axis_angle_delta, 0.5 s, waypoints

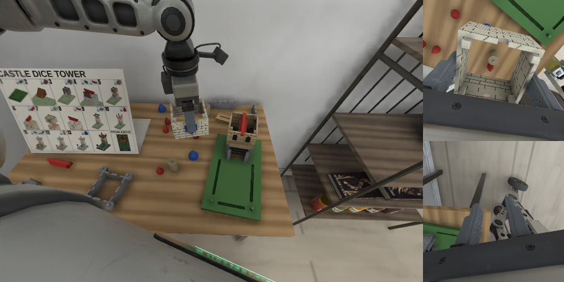R 300 -330 240, 0 0 -100, -81 -59 0, 33. L 378 186 239, -1 0 -100, -85 -52 1, 88. Base. Head 20 53. Camera 110 26 526, 57 21 -79, 34 -94 0

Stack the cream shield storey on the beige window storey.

right position: 0.0 0.0 0.0; rotation: 0.99 0.13 -0.02 0.1
left position: 6.7 -10.0 -0.3; rotation: -0.02 -0.01 -1.00 19.5; gripper: 7.8
base: 0.0 0.0 0.0
head: -0.2 0.0
